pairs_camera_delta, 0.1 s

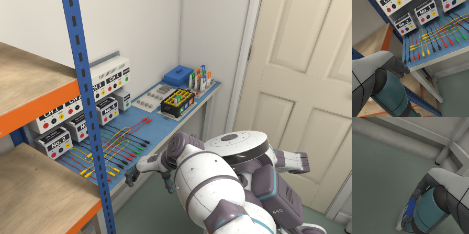R 275 521 1971, -17 86 48, -69 -45 56, 24, tips 22 27 153, 22 88 155, 9 54 86. L -86 239 927, -4 81 58, 96 19 -20, 119, tips 21 14 152, 30 -130 154, 6 -130 154. Base. Camera 1651, 4 -81 -58

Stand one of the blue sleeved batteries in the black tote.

R: position x=+0 y=-1 z=-1 grip=-15 thumb thumb_x=+1 thumb_y=+17 thumb_z=-3 index index_x=+2 index_y=-15 index_z=-3 middle middle_x=+0 middle_y=+0 middle_z=-4 | L: position x=+0 y=-1 z=-1 thumb thumb_x=+0 thumb_y=+0 thumb_z=+0 middle middle_x=+0 middle_y=+0 middle_z=+0 | base forward=+0 left=+0 turn_left=+0.0
